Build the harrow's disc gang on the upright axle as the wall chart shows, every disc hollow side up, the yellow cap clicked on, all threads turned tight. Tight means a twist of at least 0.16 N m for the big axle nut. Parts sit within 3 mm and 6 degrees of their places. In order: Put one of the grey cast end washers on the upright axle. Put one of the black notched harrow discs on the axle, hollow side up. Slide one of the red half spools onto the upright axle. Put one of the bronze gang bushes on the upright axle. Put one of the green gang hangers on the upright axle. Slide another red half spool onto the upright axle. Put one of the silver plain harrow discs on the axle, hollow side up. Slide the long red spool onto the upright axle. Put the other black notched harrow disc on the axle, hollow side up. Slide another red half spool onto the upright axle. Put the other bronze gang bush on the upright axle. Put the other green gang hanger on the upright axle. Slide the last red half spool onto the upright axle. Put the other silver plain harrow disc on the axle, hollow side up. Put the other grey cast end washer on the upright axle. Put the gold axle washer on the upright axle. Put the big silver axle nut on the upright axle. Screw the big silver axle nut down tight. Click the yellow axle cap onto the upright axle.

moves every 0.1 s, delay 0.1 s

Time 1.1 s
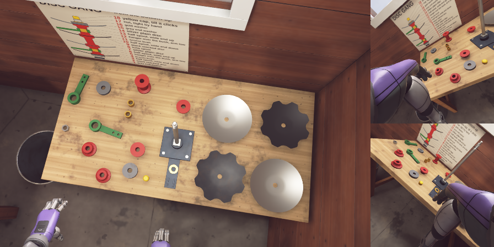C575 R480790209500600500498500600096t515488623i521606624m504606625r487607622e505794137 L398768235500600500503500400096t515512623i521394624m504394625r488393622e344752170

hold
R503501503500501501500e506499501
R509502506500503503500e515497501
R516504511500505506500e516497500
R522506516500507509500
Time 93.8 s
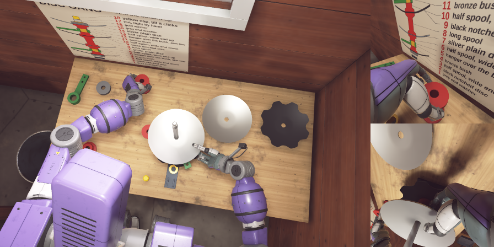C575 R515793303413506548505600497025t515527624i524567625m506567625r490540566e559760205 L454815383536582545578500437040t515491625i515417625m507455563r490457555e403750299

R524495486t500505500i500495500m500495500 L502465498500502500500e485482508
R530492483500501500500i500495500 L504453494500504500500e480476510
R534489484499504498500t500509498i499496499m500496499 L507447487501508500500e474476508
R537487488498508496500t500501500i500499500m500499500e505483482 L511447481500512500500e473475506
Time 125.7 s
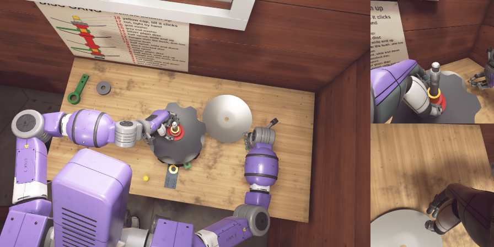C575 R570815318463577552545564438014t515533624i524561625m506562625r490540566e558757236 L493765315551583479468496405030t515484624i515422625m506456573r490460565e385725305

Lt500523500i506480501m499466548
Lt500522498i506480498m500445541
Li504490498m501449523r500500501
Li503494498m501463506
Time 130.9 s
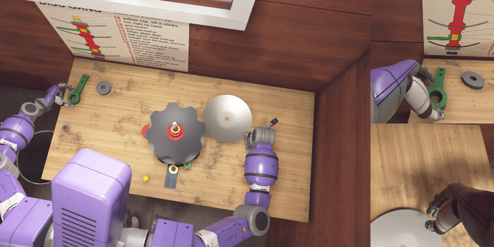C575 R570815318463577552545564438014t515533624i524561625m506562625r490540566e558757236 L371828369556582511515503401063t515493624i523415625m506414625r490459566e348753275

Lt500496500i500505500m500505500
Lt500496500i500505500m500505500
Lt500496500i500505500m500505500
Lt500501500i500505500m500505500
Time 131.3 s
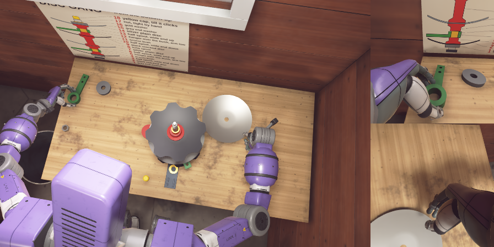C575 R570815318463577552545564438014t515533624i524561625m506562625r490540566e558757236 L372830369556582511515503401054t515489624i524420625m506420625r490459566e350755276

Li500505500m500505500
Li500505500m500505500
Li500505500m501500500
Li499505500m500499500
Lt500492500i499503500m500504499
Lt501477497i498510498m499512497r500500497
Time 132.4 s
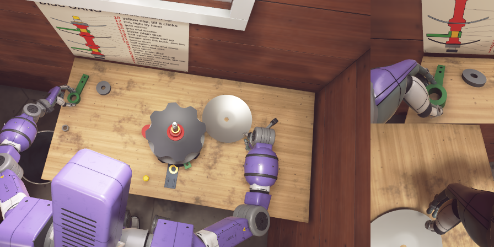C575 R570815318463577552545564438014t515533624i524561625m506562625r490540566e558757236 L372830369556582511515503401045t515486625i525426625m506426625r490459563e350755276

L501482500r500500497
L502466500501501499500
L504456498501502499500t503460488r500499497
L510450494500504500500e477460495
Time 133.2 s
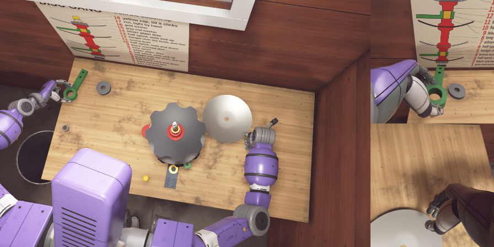C575 R570815318463577552545564438014t515533624i524561625m506562625r490540566e558757236 L380800363556583506506503400044t516486625i523426626m505427625r490458557e334729270

L526453484500508499500
L529454484501507499500
L530457484501506500500
L533459484500506500500
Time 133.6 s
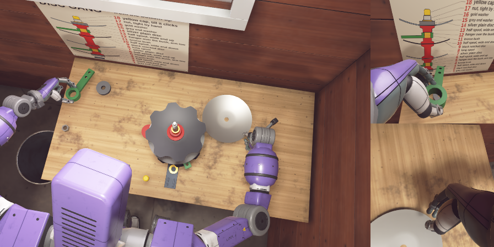C575 R570815318463577552545564438014t515533624i524561625m506562625r490540566e558757236 L391781355556583500495503400044t515486624i523426626m505427625r490458556e331722266

L536460484500505499500t501461488r499499499
L538464485500504499500
L540465484501503499500
L541467485501502499500e506489511
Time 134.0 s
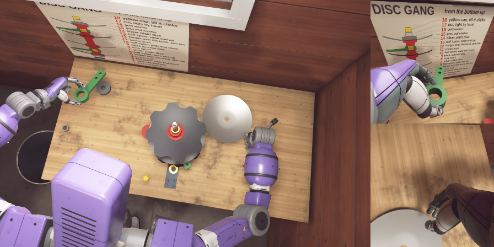C575 R570815318463577552545564438014t515533624i524561625m506562625r490540566e558757236 L407765348556583496489502401044t514486624i523426626m505427625r489457555e332718267

L542469485500502499500
L544469484500502499500
L544470484
L543471485501501499500
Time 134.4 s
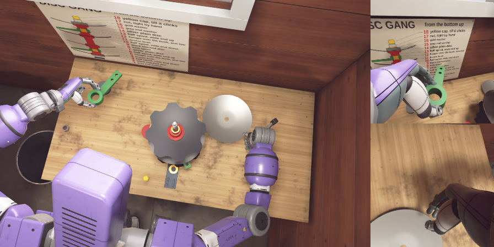C575 R570815318463577552545564438014t515533624i524561625m506562625r490540566e558757236 L423754343556583494487502401044t514486624i523427626m505427625r489457555e335715273

L542471485
L544470485501501499500
L543472485501502499500e525484525
L542475485e527482522
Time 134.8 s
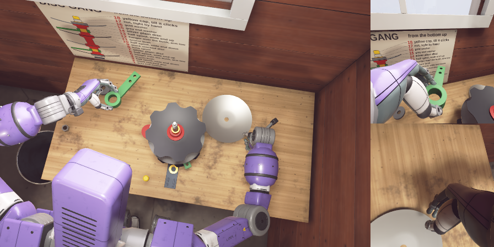C575 R570815318463577552545564438014t515533624i524561625m506562625r490540566e558757236 L443741336556582494486503401044t514486624i523427626m505427625r489457555e343710283

L542478484e530483522
L541485484500501499500e532488521
L540489484e533489519
L537496484500501500500e532491517
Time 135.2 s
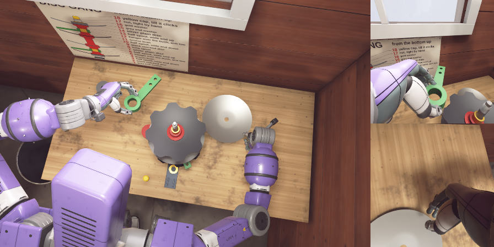C575 R570816318463577552545564438014t515533624i524561625m506562625r490540566e558757236 L463733328557582493484503401044t514486624i523427626m505427625r489457555e359702295

L537499483501502499500e533492515
L535503484e533498514
L534503485501501499500e533497512
L533503485e533496510
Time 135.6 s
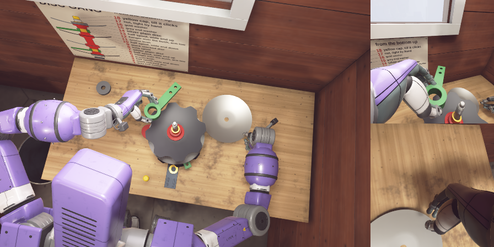C575 R570816318463577552545564438014t515533624i524561625m506562625r490540566e558757236 L478733322556582492482503402044t514486624i523427626m505427625r489457555e370701300

L531503485501501500500
L525501488
L518500492500501499500
L508500496
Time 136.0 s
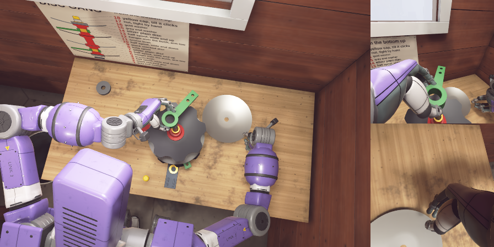C575 R570815318463577552545564438014t515533624i524561625m506562625r490540566e558758236 L492735316556582492481503402044t513486624i523427626m505427625r489457555e386699304

hold
hold
hold
hold
L500503501500500497500
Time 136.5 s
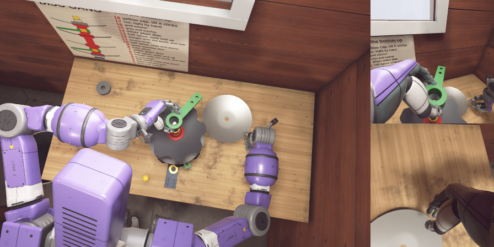C575 R570815318463577552545564438014t515533624i524561625m506562625r490540566e558758236 L493735315556582491480503402044t513486624i523427626m505427625r489457555e386700304

L500509502500500496500
L499513501500500497500
L500514499
L500515499
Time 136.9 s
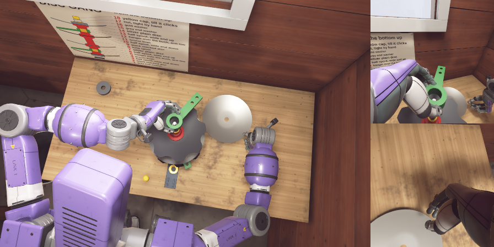C575 R570815318463577552545564438014t515533624i524561625m506562625r490540566e558758236 L494739316559580491481503402044t513486624i523427626m505427625r489457555e385704305

L500517500e500508501
L499522500
L499527500
L499527500
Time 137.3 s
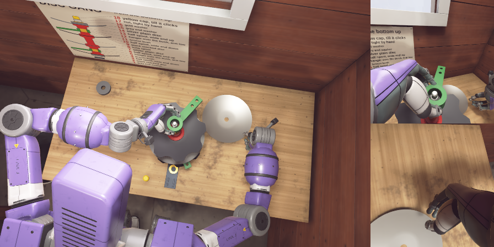C575 R570815318463577552545564438014t515533624i524561625m506562625r490540566e558757236 L494747316559580491480503402044t513486624i523427625m505427625r489457555e385708305

L500520500
L500514499
L500509499e501504500
L499507500
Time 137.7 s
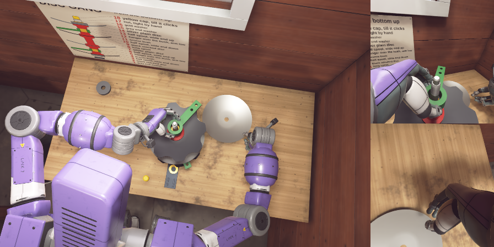C575 R570815318463577552545564438014t515533624i524561625m506562625r490540566e558757236 L494757316559580490480503402044t513486624i523427626m505427625r489457555e385716306

L499505500
L499503500
hold
hold
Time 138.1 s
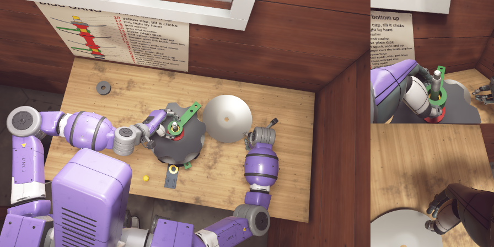C575 R570815318463577552545564438014t515533624i524561625m506562625r490540566e558757236 L494761316559580490481503402044t513486624i523427626m505427625r489457555e386717306

hold
L500502500
L500507500
L500509500
L500508500500500500500t503470493i498516496m501515496
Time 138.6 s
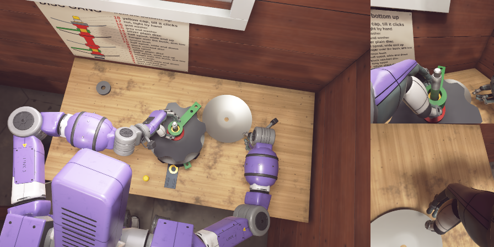C575 R570815318463577552545564438014t515533624i524561625m506562625r490540566e558757236 L494762316559580490481503402044t513486624i523427626m505427625r489457555e386719306

L500505499t501489499i499506499m500505499
L499502499t500501500i500499500m500499500
Lt500501500i500499500
Lt499501500i500498500m500498500
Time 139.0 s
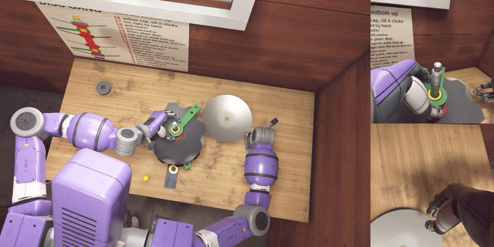C575 R570815318463577552545564438014t515533624i524561625m506562625r490540566e558757236 L494765316559580490480503402047t514488624i523426626m505426626r489457555e386721306

Lt499502500i500499500m500498500
Lt500504500i500495500m500495500r500501502
Lt501507500i500489500m501489500r500501505
L500500500i500488500m501489500
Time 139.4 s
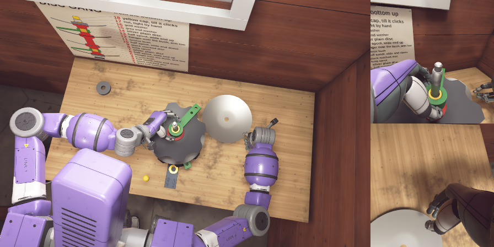C575 R570815318463577552545564438014t515533624i524561625m506562625r490540566e558757236 L494765315559580490480503402052t513490624i524422626m505423626r489457556e386721306

Li500492500r501501505
Lt501501500r501501505
hold
Lt500503500i498496500m500509498r500501503
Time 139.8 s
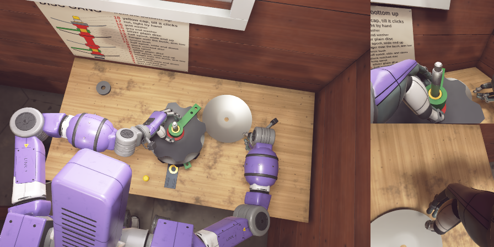C575 R570815318463577552545564438014t515533624i524561625m506562625r490540566e558757236 L494765315559580490481503402069t514496624i524411626m506412626r490459562e386721306

Lt500509501i495490500m499528484r500501502
Lt500514499i494486498m500542462
Lt501513498i494488497m501533455
Li496493498m502524461
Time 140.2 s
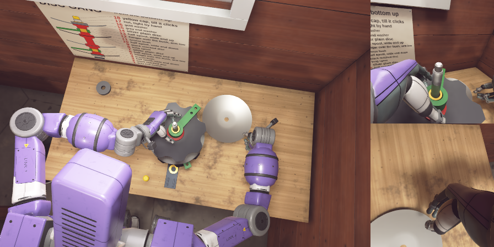C575 R570816318463577552545564438014t515533624i524561625m506562625r490540566e558757236 L493765317559580492482503402073t515506625i518399625m504438608r490460566e385721306

hold
Lm500502493
hold
hold
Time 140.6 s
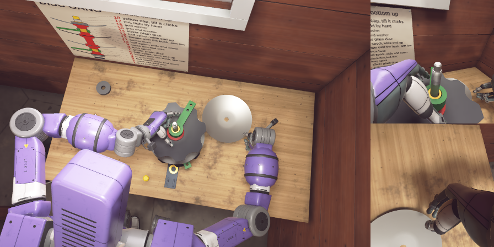C575 R570815318463577552545564438014t515533624i524561625m506562625r490540566e558757236 L494765315559580490480503402072t515512623i515394624m506456575r490460566e386721306

hold
hold
hold
hold
hold
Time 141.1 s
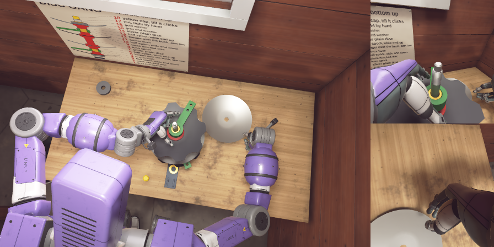C575 R570815318463577552545564438014t515533624i524561625m506562625r490540566e558757236 L494765315559580490481503402071t515512623i515394624m506457574r490460566e386721306

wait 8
L494494501
L487487502t500492502i500502501
L478481503t500490502i500508502e477483495
L470479505i500511501e468481491
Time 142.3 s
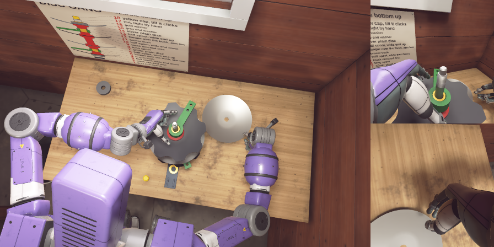C575 R570815318463577552545564438014t515533624i524561625m506562625r490540566e558757236 L490761316559580491481503402068t515509624i515395624m506457574r490460566e383719305

L461484507500499500500t500494501i500503501e459488486
L456495508499498499500t500487501i500507501m500500498r500500498e455497482
L456513508499496498500t500499499i500500499m500499500r500500501e457509480
L459527508499495498500t500497501i500506501r499500500
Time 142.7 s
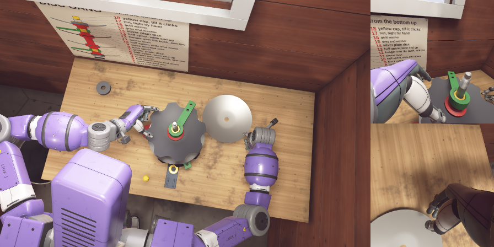C575 R570816318462577552545564438014t515533624i524561625m506562625r490540566e558757236 L470758320561579492484503401049t516495625i515407627m506457573r490460565e361716297

L463534507499494498500t500489500i500514500m500500498r500500498
L463539507499493498500t500502500i500498500m500500501r500500501
L467541506499493498500t500494500i500504500m500500499r501500500
L472544505499492497500t500510498i500491498m500500502r500500502e483523481
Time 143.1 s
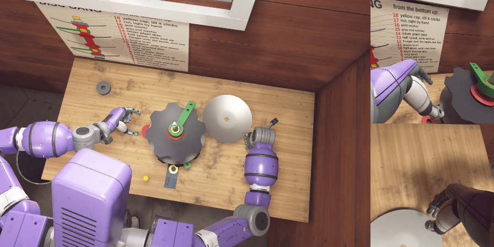C575 R570815318463577552545564438014t515533624i524561625m506562625r490540566e558757236 L454775323564577497494501400046t515494626i515410627m506456573r490460565e348727287

L478546504500492497500t500507499e490524485
L482550504500491497500e495529487
L488551502499491497500e501532490
L493551500499491497500e506534491
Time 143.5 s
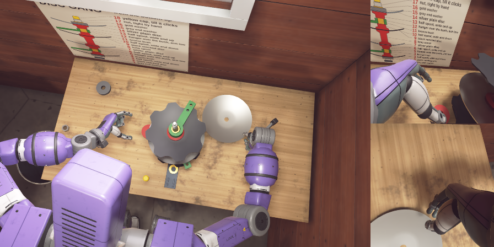C575 R570815318463577552545564438014t515533624i524561625m506562625r490540566e558757236 L446796324567574505507500400055t515501625i515406625m506456574r490460566e346739282

L498544500500492497500e509532493
L500538500500493497500e510528494
L501530499500494498500e509522496
L501519500501496499500
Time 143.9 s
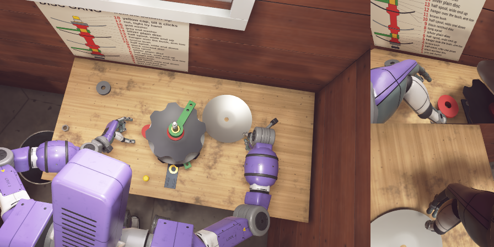C575 R570815318463577552545564438014t515533624i524561625m506562625r490540566e558757236 L446812325569571511516499401055t515501624i515406625m506456574r490460566e349748279

L500509500
L500503500500499500500
hold
hold
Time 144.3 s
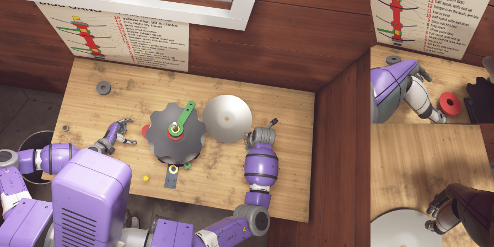C575 R570815318463577552545564438014t515533624i524561625m506562625r490540566e558757236 L446815325569571513519500402055t515501624i515406625m506456574r490460566e351752278

L507503501
L516508503t500498500i500504500
L523513505t500495500
L527516505i500504500e526514510
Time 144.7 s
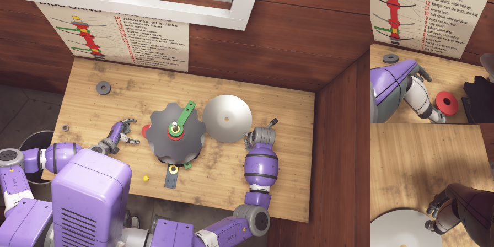C575 R570815318463577552545564438014t515533624i524561625m506562625r490540566e558757236 L451818326569571513519500402053t515500625i515408625m506456574r490460566e354755280

L524518504i500505500
L519519503t500491500i500512500m500500498r500500498
L512518502t500496500i500506500m501500500r500500501
L506514502t500496500i500506500m500500501r500500501
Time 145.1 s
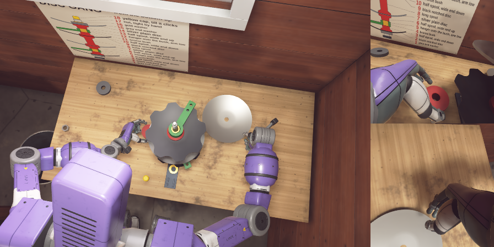C575 R570815318463577552545564438014t515533624i524561625m506562625r490540566e558757236 L460826327569571513519500402041t515493625i515417625m506456573r490460565e364761283

L502509500t500501500i499500500m500500501r500500501
L501503500t500490500i501511500m500500499r500500499
Lt501479498i502521497m500500497r500500497
Lt501471496i503529495m500500497
Lm500500497r500500497
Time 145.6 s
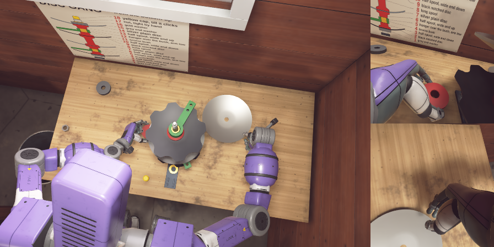C575 R570815318463577552545564438014t515533624i524561625m506562625r490540566e558757236 L461829328569571514519500402038t516491625i516419625m506456572r490460565e367764282

Lt501472495i502529494m500500497r500500497
Lm500500497
Lm500500497r500500497
L499499500
L495493502m500500497r500499497
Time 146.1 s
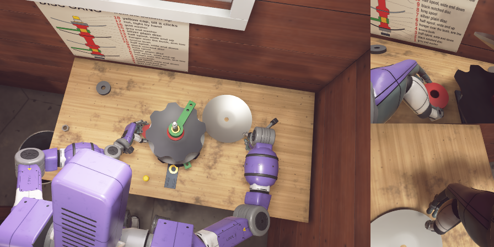C575 R570815318463577552545564438014t515533624i524561625m506562625r490540566e558757236 L461829328569571514519500402038t515490624i514419625m506456568r490460561e367764282

L489485504e488487504
L485471508e482478506
L484461508500501500500i504529494m500500497r500499498e478472506
L489451508500502500500e480468507
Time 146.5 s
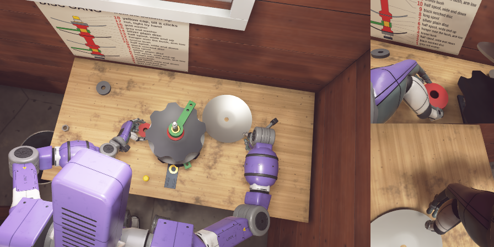C575 R570815318463577552545564438014t515533624i524561625m506562625r490540566e558757236 L457822329569571514519500402038t514490624i514419625m506456566r490459558e362759283

L495447505500503500500e484467508
L499444505500503500500m500499499r500499499e487467508
L500445503500503500500e489468507
L499444501500504500500e489467505
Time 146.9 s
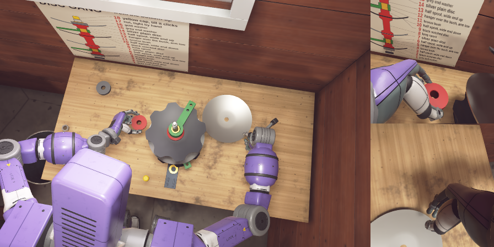C575 R570815318463577552545564438014t515533624i524561625m506562625r490540566e558757236 L454797332569571511516500401038t514490624i514419625m506456563r490457556e353742287

L498443496500504500500e488466502
L496446488500504500500e487467498
L495449481500505499500e485471493
L493454474500506499500e482475488
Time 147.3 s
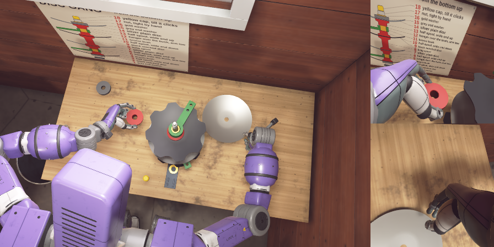C575 R570815318463577552545564438014t515533624i524561625m506562625r490540566e558757236 L453776330570571508511500401038t514490624i514419625m506455563r490457556e349731287

L494455471500507500500e484474488
L498453479499509500500
L504448490499512500500
L511448501500514500500
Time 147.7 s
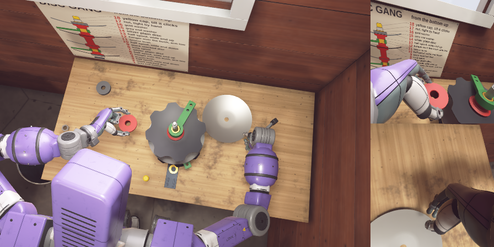C575 R570815318462577552545564438014t515533624i524561625m506562625r490540566e558757236 L451753318571571498498500400038t514491624i514419625m506455563r490457556e342716282

L517450507500514500500
Re500500501 L526461507500512500500e519476516
L535472503500510499500e527480521
L540485499500507499500t504472496e532488524
